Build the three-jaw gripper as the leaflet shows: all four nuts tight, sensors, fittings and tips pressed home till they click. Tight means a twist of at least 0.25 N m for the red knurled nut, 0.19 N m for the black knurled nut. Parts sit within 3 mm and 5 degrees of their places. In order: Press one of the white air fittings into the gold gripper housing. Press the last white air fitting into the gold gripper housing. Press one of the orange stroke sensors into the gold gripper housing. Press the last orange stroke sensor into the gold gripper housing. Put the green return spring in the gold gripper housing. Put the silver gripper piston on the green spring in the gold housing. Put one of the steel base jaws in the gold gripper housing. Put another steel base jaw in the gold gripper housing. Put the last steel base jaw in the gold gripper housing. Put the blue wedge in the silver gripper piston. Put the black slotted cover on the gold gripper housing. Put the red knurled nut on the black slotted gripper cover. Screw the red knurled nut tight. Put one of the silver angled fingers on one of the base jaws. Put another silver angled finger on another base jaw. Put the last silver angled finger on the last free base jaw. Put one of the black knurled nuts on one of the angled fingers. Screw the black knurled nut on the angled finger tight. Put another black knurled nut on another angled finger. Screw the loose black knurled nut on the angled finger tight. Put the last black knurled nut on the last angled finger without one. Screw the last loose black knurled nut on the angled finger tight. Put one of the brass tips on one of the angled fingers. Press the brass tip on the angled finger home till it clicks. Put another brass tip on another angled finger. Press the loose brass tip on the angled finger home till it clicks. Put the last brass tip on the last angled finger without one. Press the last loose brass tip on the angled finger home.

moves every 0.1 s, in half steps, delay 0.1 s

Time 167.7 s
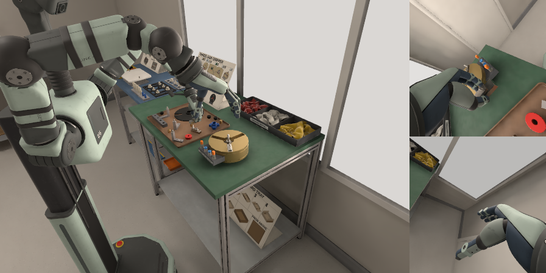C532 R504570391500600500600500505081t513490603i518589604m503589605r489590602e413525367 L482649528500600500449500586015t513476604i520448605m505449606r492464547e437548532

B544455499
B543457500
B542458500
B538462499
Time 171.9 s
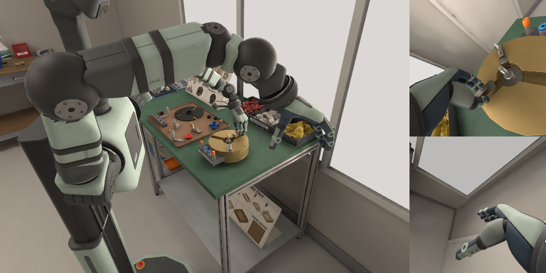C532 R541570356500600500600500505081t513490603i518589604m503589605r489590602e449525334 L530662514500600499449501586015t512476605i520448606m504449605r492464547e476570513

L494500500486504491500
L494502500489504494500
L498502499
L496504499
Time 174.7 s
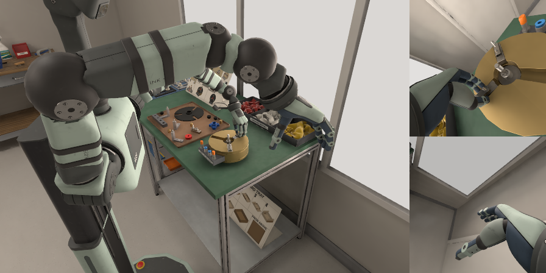C532 R541570356500600500600500505081t513490603i518589604m503589605r489590602e449525334 L530664514499600500451500587018t512477605i520446606m504447606r492464547e477572513

Lt500505500i500495500m500496500
Lt500507500i500494500m500494500r500501503
Lt501507499r500501504
Lt501505499m501497499r500501505
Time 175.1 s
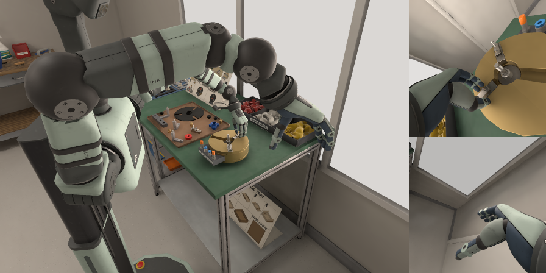C532 R541570356500600500600500505081t513490603i518589604m503589605r489590602e449525334 L530664514499600500451500587027t512481605i520442606m504443606r492465549e477572513

Lt501501500r500501505
Lt500498500i500500499r500501504
hold
hold
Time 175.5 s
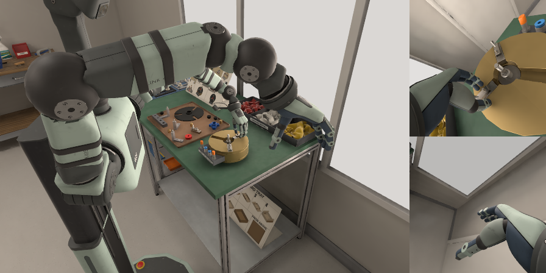C532 R541570356500600500600500505081t513490603i518589604m503589605r489590602e449525334 L530664514499600500451500587030t513483604i520440605m505441605r492466555e477572513

Lt500498500
Lt500499500
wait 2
L499496497
L499492497
L499484497
L499478497
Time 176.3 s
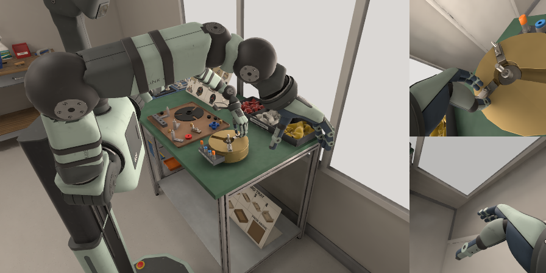C532 R541570356500600500600500505081t513490603i518589604m503589605r489590602e449525334 L530664514500600500451500587028t513481604i520440605m505441605r492466555e476572513

L496470499
L496462499
L493458502500494500500
L485456508500486500500
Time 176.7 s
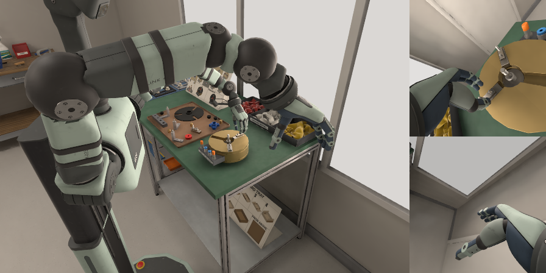C532 R541570356500600500600500505081t513490603i518589604m503589605r489590602e449525334 L530658514500600500451500587028t513481604i520440605m505441605r492466555e475567512

L472468520500474500500
L458480530500460500500
L449490538500450500500
L444496542500444500500
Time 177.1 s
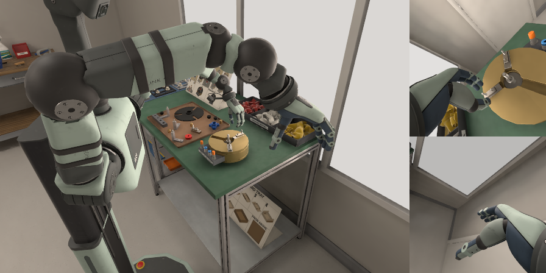C532 R541570356500600500600500505081t513490603i518589604m503589605r489590602e449525334 L525651519500600500434500575028t513481604i520440605m505441605r492466555e470557512

L441504544499440502500
L441508545499440502500
L442508546502440501500
L443510544502440501500
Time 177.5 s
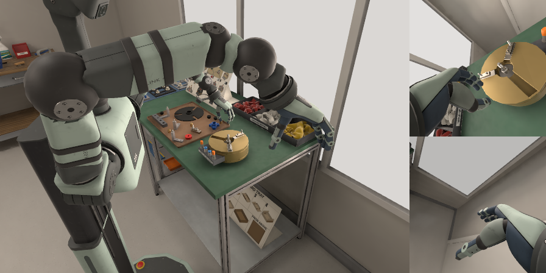C532 R541570356500600500600500505081t513490603i518589604m503589605r489590602e449525334 L511652530500600499406500535028t513481604i520440605m505441605r492466555e459548514

L441512544502440501500
L441512544500440500500
L441514544500440500500
L441516545502440501500
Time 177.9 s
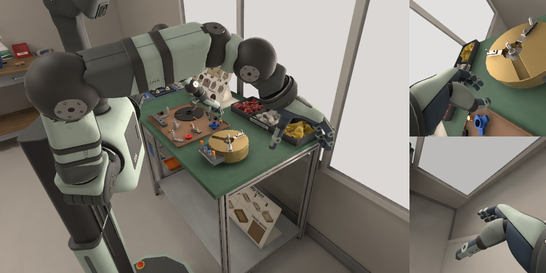C532 R541570356500600500600500505081t513490603i518589604m503589605r489590602e449525334 L500654538500600500400500495028t513481604i520440605m505441605r492466555e455546515

L442516546502442501500
L444516542500442500500
L444516542500442500500
L447516539502446501500
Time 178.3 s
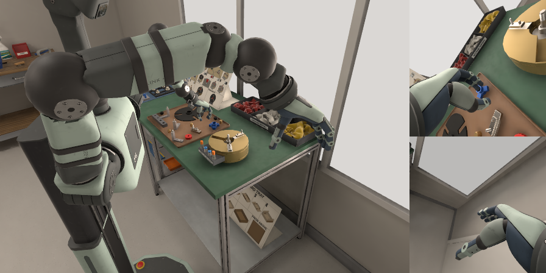C532 R541570356500600500600500505081t513490603i518589604m503589605r489590602e450525334 L487658548500600500413499452028t513481604i520440605m505441605r492466555e453546517

L453520535501452503500
L461522527499460502500
L475530517500474500500
L485538508500488500500
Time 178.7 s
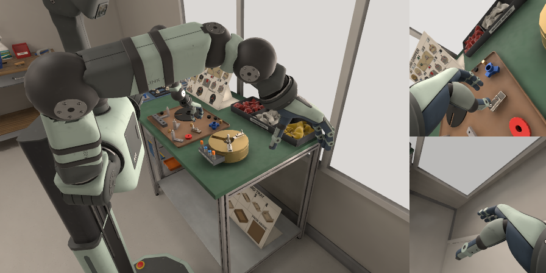C532 R541570356500600500600500505081t513490603i518589604m503589605r489590602e450525334 L477663556499600500436499423028t513481604i520440605m505441605r492466555e454548518

L492530504500494500500
L496518501
L499508497
hold
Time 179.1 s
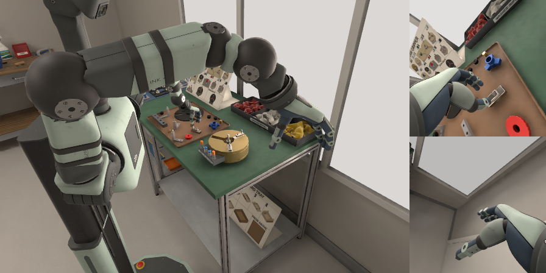C532 R541570356500600500600500505081t513490603i518589604m503589605r489590602e450525334 L475669558499600499441499419028t513481604i520440605m505441605r492466555e455554521

hold
hold
L496504499t500502500i500498500m500498500
L496512499
L497522497503500499500
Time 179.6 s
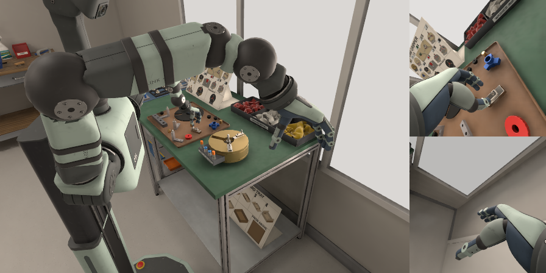C532 R541570356500600500600500505081t513490603i518589604m503589605r489590602e449525334 L475670558499600500441499419029t513481604i520440605m505440605r492466555e455554522

L497530497503498499500
L496532499
L498530499e494530519
L498524499
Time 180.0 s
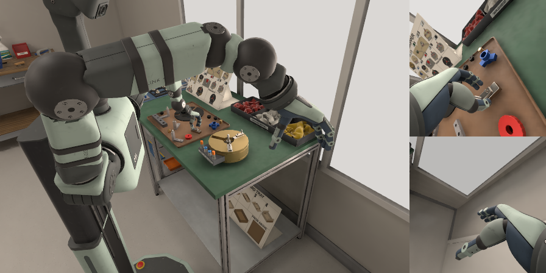C532 R541570356500600500600500505081t513490603i518589604m503589605r489590602e450525334 L475677557499600501442500419032t513483604i520439605m505439605r492466555e456560525

L498516499
L499508497
hold
Lr500500501
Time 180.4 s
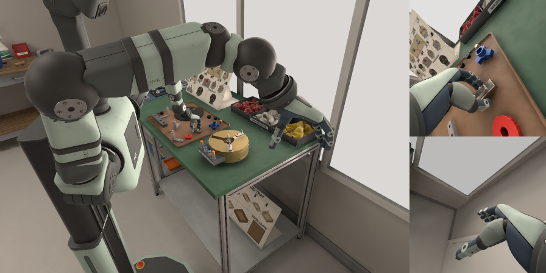C532 R541570356500600500600500505081t513490603i518589604m503589605r489590602e449525334 L475681558499600501441500419032t513483604i520439605m505439605r492466555e455564527

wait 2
Lt500497500i500502500m500502500
Lt500495500i500504500m500504500
hold
Lt500496500i500504500m500504500
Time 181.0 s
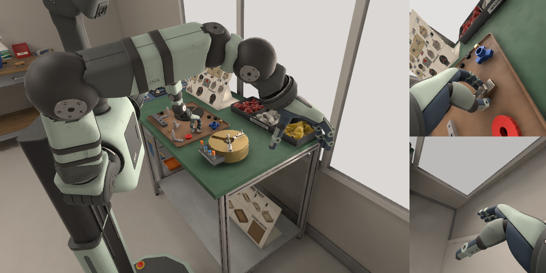C532 R541570356500600500600500505081t513490603i518589604m503589605r489590602e450525334 L475681558499600501441500419028t513481604i520440605m505440605r492466555e455564527

Lt500496500i500504500m500504500
Lt500496500m500504500
Li500504500m500504500
Lt500501500i500504500m500504500
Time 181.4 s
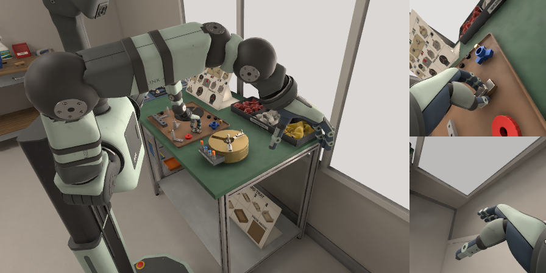C532 R541570356500600500600500505081t513490603i518589604m503589605r489590602e450525334 L475681557499600501441500419019t513477604i520445605m505445605r492466555e455564527

Li500504500m500499500
Lt500496499i499500500m500501500
Lt501490498i499501499m500503499r500500499
Lt501484496i499504499m500506498r500500498
Li500506498m500506497
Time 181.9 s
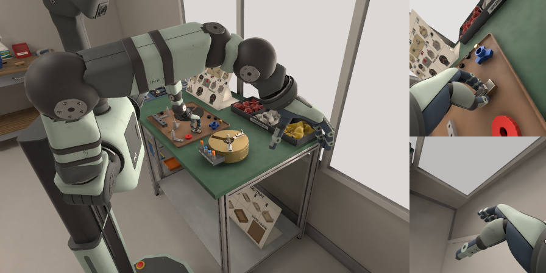C532 R541570356500600500600500505081t513490603i518589604m503589605r489590602e450525334 L475681557499600500441500419017t513476604i519446605m505447605r492466555e455564527

Lt501490497i500504499m500505498r500500498
Lr500500498
Lr500500498
Lr500500498
hold
Lr500500498
L498500499
hold
Lr500499498
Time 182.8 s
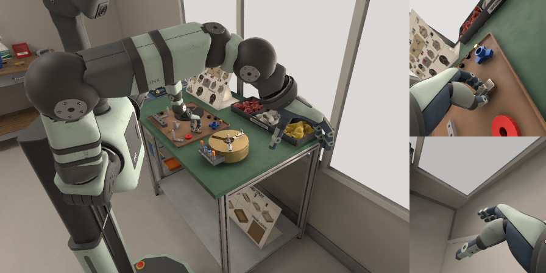C532 R541570356500600500600500505081t513490603i518589604m503589605r489590602e450525334 L475681557499600501441500419016t513475604i520447605m506447605r492466549e455564527

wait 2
L498498499i499504499r500499499
L498494499t500488497i499505499m499506498
L498490499t500490497m499505498
L498484499t500491498i500504499r499499499
L498476499
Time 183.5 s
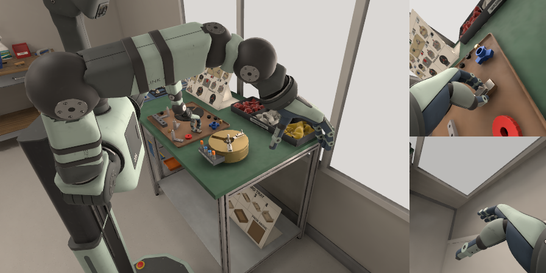C532 R541570356500600500600500505081t513490603i518589604m503589605r489590602e450525334 L475680558499600500441500419016t513475604i520447605m505447605r492464547e455563527

L499470496
L502462488
L510454478t501488497i499505498
L523450457500496500500t501487496i499506498m500506498
